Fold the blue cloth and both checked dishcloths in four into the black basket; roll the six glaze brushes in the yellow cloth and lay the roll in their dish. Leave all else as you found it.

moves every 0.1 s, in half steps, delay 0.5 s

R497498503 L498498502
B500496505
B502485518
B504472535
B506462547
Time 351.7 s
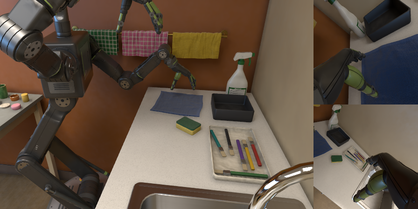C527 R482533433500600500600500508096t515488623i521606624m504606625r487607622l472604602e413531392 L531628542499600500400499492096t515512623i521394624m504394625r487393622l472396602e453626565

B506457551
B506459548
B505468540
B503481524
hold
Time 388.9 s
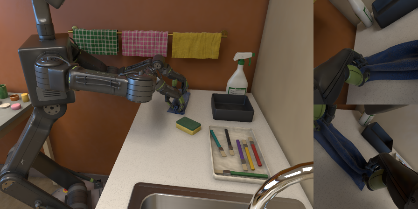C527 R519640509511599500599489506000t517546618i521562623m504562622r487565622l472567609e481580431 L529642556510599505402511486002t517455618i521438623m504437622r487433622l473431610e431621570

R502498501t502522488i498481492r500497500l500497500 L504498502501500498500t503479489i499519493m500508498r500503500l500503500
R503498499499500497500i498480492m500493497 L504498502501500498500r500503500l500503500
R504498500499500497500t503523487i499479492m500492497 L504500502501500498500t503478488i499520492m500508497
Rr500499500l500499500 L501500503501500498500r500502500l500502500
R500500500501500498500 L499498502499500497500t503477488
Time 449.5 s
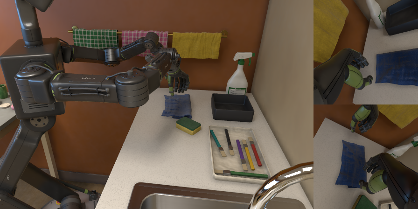C527 R517613497501600501552499585031t515526623i521572625m504574625r487574621l472576609e478569404 L514613543499600503410501456032t515474623i521428625m504426625r487425622l473424609e432594569

R492518503500532500500 L499520502501506498500
R492520503500532500500 L499520502501506498500
R492522503501530498500 L497522501501506498500
R493522501501530498500 L497524503501506498500
R493522501501530498500 L498524504499504497500
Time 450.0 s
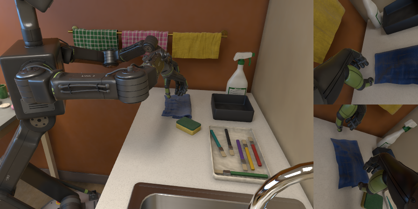C527 R515616498502600501574498567038t515520624i521574626m504573626r487574621l472576609e478567406 L514617544500600503408501461038t515479624i521427626m504426625r487425622l473424609e430596570

R493524501500530500500 L498524504499504497500
R492524503500532500500e503504532 L499524502501506498500
R495526502501530498500e503510532 L499528502501506498500
R495528502499524497500e502518525 L498532504499506497500
R495536502499520497500e502520525 L498534504499508497500
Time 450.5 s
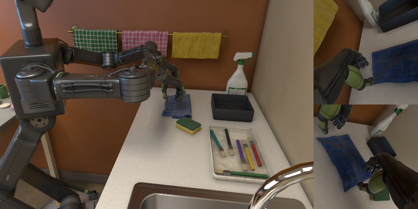C527 R514623499503600501591497542038t515520624i521574626m504573626r487574621l472576609e479569410 L514624545502600503406503466038t515480624i521427626m504426625r487425622l473424609e427600572

R495540502500520496500 L499540502499508497500e486518507
R495528502502514496500 L499528502499506497500
R496514500 L497514501499502497500
hold
R498498499500500500500
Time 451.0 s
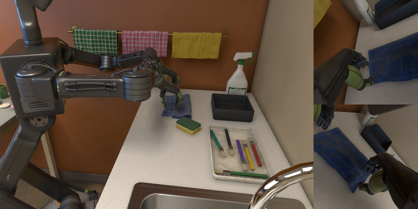C527 R513631500504600500598496517038t515520624i521574626m504573626r487574621l472576609e480572418 L514633546504600503404505471038t515480624i521427626m504426625r487425622l473424609e424604573

hold
hold
hold
L499496497
hold
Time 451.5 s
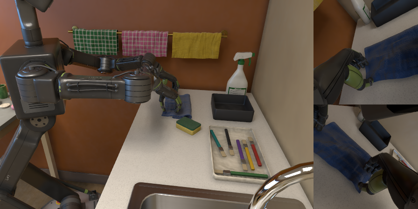C527 R512636500506600500599494509038t515520624i521574626m504573626r487574621l472576609e480576421 L514638546506600502403506475038t515480624i521427626m504426625r487425622l473424609e421607574

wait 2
R499500497 L499502497
R499506497 L501508498
R499512497 L500512500
R498514499 L498514499
R498514499 L498514499
R498514499 L498512499
R498512499 L498510499
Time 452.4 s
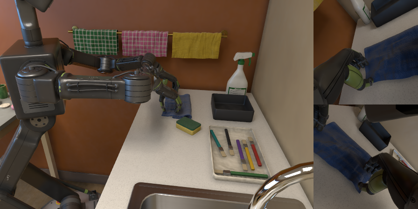C527 R513637500506600500599494509038t515520624i521574626m504573626r487574621l472576609e480576421 L515639546506600502403506475038t515480624i521427626m504426625r487425622l473424609e421607574

R499508497 L498510499i500499500
hold
L500508500t500501501
Rm500501500
hold
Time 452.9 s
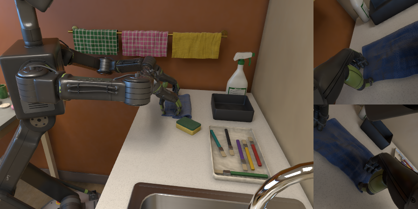C527 R513640500506600500599494509038t515520624i521574626m504573625r487574621l472576609e480578422 L515642546506600502403507475038t515480624i521427626m504426625r487425622l473424609e421609573

R498506499t501500500 L498508499
Ri500500499 Lt500501500
hold
hold
Li501499500
Lm500501499
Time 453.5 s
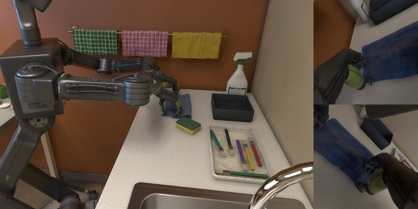C527 R513640500506600500599494509038t515520624i521574626m504573625r487574621l472576609e480578422 L515642546506600502403507475038t515480625i521427625m504426625r487425622l473424609e421609573

Ri501500501
R499506497t501505499m500499500r500495500l500495500 L498506499t501495500i500502500m500501500r500507500l500506500
R501506498t501514497i500495499m500497499 L500506500t501485497i499507499m500503500
R503506499t502526493i499488497m500493498 L502508501t502474493i499514497m500507499
R503506499t504534487i499482495m500490497r500497500l501498500 L502506501501500498500t504466486i499520494m500511497r500503500l500503500
R501504498500500500500t503527489i499484496m500491498r500497500l501497500 L500504500t503474489i500517495m500510498r500504500l500504500
R499504497t501513495m500493499r500495500l500495500 L500504500t501489496i500510498r500505500l500505500
R499504497499500497500t501509497i500490498l500495500 L500504500t501491497r500504500l500505500
R503506497t500505499i500491499m501495500r500496500l500496500 L503504499500500500500t500495499i499508499m500503500r500504500l500505500
Rt500506498m501494500r500497500l500496500 L504506500t500495499m500503500r500504500l500504500
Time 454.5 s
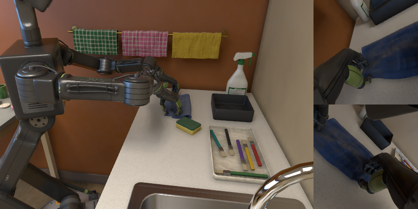C527 R514641500506600500599493509020t516534621i521569624m504570624r487569621l472571609e480579422 L516643546506600502404507475019t516466622i521433624m504430624r487432622l473429609e421609573

R503506497t500504499i500492498r500497500l500496500 L504506502500500500500t500498500i500506499l500503500
R505508498t500507498i500491497m500494499r500497500 L504508502t500495499i500507498m500503500r500503500l500503500
R505508498500500500500t500506499i500492498l500498500 L504508502500500500500t500495499
R503508497t501515494i500487496m500493498 Lt501486495i500511497m500505499
R503508497t502519491i500484494m500492497r500499501l500499500 L502508501502500501500t502482492i500513495m500506498r500501500l500501500
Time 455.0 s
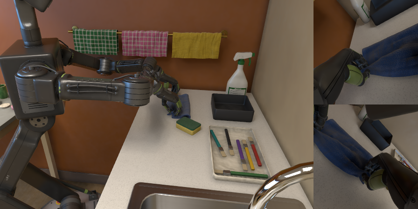C527 R514641500508600500599492509001t517546618i520563624m504563623r487563621l472565609e480579422 L517643547508600502404508475002t517456619i521439624m504438623r487438622l473436609e421609573

R503508497t502522488i499482493m500491496r500498501l500498500 L504508500t503476488i499517493m501508497r500502500l500501500
R503508497500500500500t502523488i499481493r500498500 L504508500500500500500t503475487i499518493m501508497l500502500
R503508497t502523487m501490496 Lt503474486m501508497
R504506495l500499500 L502508501502500501500i499520492m500509497r500502500l500502500
R503506497498502499500t502524487i499480492r500499500l500499500 L502508501502500501500t503473485
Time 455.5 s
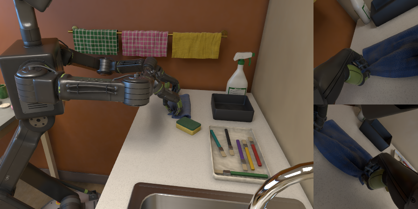C527 R516641501509600501599491509001t517545620i521562625m504560624r487559621l472561609e480579423 L518643547509600502404509475002t517457621i521441624m504440624r487442622l473440609e422609572

R502508496m500489496l500499500 Lm500510496l500502500
R500508496500500500500l500499500 L497508501500500500500i499521491r500502500
Ri500479492m501489496 L497508501t503472485
Rr500499500
Rl500499500 Lt502472484l500501500
